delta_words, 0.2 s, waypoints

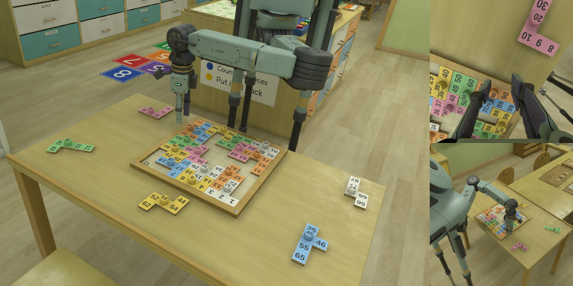R -66 545 958, 0 100 0, 14 0 99, 40. Base. Camera 603, 4 56 83, 100 -8 0

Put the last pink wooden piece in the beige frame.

R left 74 down 1 away 53 cw 16 close 1 B500500500
